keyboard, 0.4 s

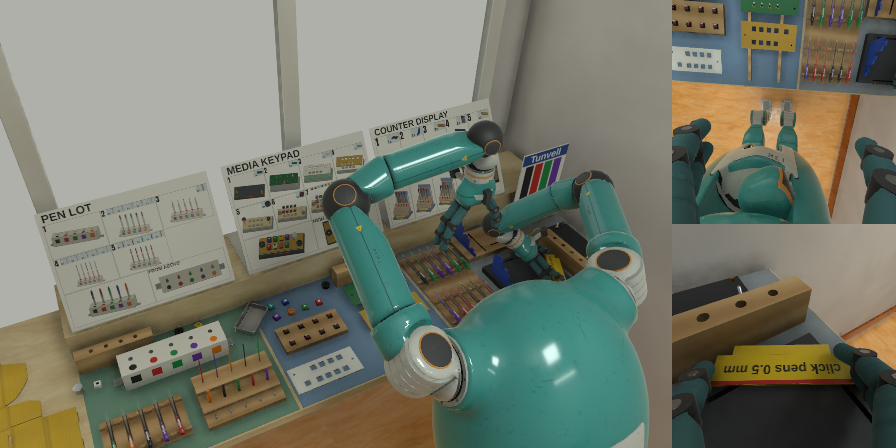R 627 1231 1326, 79 61 -8, -5 -6 -100, 117, tips 0 -73 146, 12 53 148, -12 68 146. L 290 868 1046, 0 100 0, 89 0 46, 126, tips 0 75 145, 12 -74 147, -12 -74 147. Base. Camera 1259, 0 63 78, 100 0 0

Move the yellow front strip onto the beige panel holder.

R> r9 x15
